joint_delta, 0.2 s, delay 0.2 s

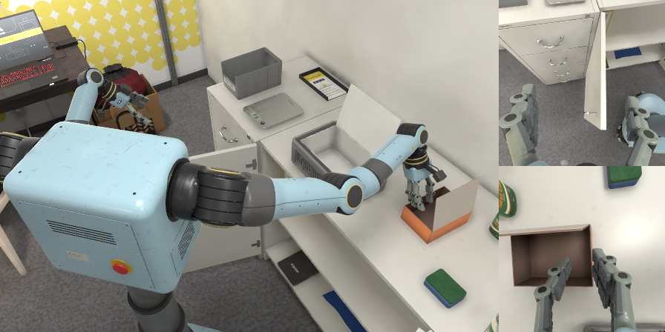R joints 46 40 40 2 -94 -72, 450 -712 976, -22 -35 -91, -67 74 -12, 30. L joints 35 20 79 54 -93 -53, 604 260 1040, 33 -56 -76, -85 -52 2, 104. Torso joints 556. Camera -480 -465 1987, 67 22 -71, 26 -96 -4

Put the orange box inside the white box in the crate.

R502498489517489490500
